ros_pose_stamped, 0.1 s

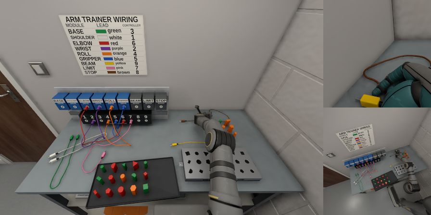R 747 -173 11, 80 6 -60, 8 -100 0, 14, tips 13 21 105, 12 58 105, 5 36 62. Base. Camera 26 158 667, 77 -1 -63, -1 -100 0
pose: {position: {x: 0.7469, y: -0.1727, z: 0.0110}, orientation: {x: -0.894, y: -0.034, z: -0.445, w: 0.017}}
gripper: {position: 0.0138}
thumb: {thumb_x: 0.0130, thumb_y: 0.0207, thumb_z: 0.1046}
index: {index_x: 0.0125, index_y: 0.0579, index_z: 0.1054}
middle: {middle_x: 0.0048, middle_y: 0.0364, middle_z: 0.0622}
base: {forward: 0.0000, left: 0.0000, turn_left: 0.000}

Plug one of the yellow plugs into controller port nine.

pose: {position: {x: 0.7475, y: -0.1728, z: 0.0088}, orientation: {x: -0.894, y: -0.034, z: -0.446, w: 0.016}}
gripper: {position: 0.0131}
thumb: {thumb_x: 0.0131, thumb_y: 0.0207, thumb_z: 0.1046}
index: {index_x: 0.0122, index_y: 0.0574, index_z: 0.1053}
middle: {middle_x: 0.0047, middle_y: 0.0365, middle_z: 0.0624}
base: {forward: 0.0000, left: -0.0001, turn_left: 0.000}
